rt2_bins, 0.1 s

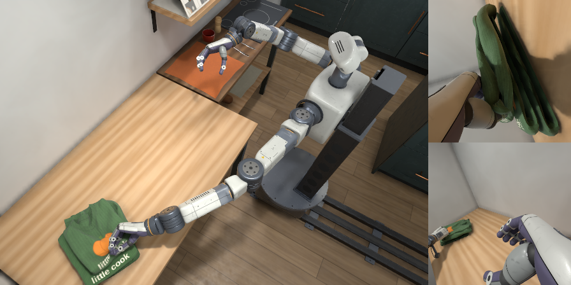R 445 371 1112, -43 70 -57, 79 60 13, 62, tips 15 8 124, 21 86 125, 4 85 125, -13 86 122, -28 88 109. L 263 1054 865, -8 91 -41, -99 -12 -5, 0, tips 14 -43 124, 21 -56 127, 4 -44 124, -12 -47 122, -28 -49 109. Base. Camera -101 1078 1917, 32 -46 -83, -76 -65 7

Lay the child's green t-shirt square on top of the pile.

0 128 128 128 128 128 128 88 128 128 128 128 128 128 128 128 128 128 128 128 128 128 128 128 128 130 129 129 128 254 128 128 128 128 128 128 128 128 128 128 128 128 128 128 128 128 128 128
